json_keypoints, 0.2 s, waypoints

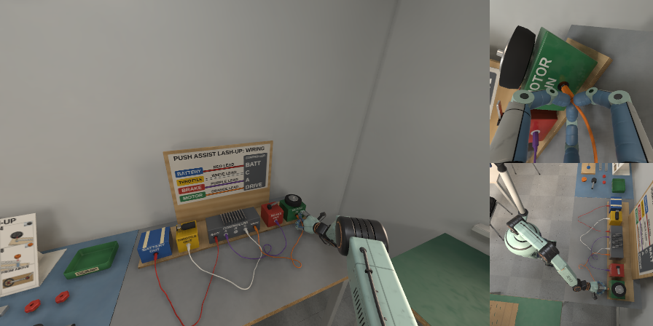R 679 -385 44, 92 0 -39, -39 0 -92, 6, tips 0 -11 130, 10 7 131, -8 6 131. Base. Head -19 23. Camera 58 180 739, 87 -30 -39, -33 -94 0
{"arm": {"points": [568.2, -384.4, 90.9, 683.8, -384.8, 56.2, 673.8, -384.9, 32.4], "thumb": [0.0, -10.7, 130.0], "index": [9.5, 6.8, 131.1], "middle": [-8.4, 5.9, 130.6]}, "base": [0.0, 0.0, 0.000], "head": [-0.337, 0.404]}

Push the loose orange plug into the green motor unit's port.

{"arm": {"points": [569.5, -383.9, 90.0, 683.9, -384.2, 52.5, 676.2, -384.2, 34.1], "thumb": [0.0, -8.4, 130.8], "index": [5.3, 3.0, 129.6], "middle": [-4.1, 2.0, 129.4]}, "head": [-0.339, 0.402]}
